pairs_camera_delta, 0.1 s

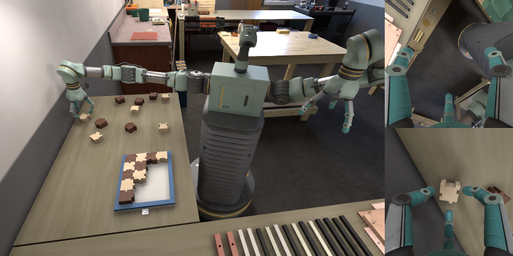R -600 -87 1082, -9 76 64, 74 48 -47, 63, tips 0 -39 147, 34 20 147, -34 20 147. L 479 -47 714, -2 76 65, -98 -15 14, 142, tips 0 82 147, 71 -41 147, -71 -41 147. Base. Camera 703, 3 -76 -64

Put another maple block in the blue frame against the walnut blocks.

R: position x=+1 y=+0 z=-2 grip=+1 index index_x=+0 index_y=+0 index_z=+0 middle middle_x=+0 middle_y=+0 middle_z=+0 | L: position x=+0 y=+0 z=+0 rotation rx=+0.1 ry=+0.0 rz=+0.0 | base forward=+0 left=+0 turn_left=+0.0
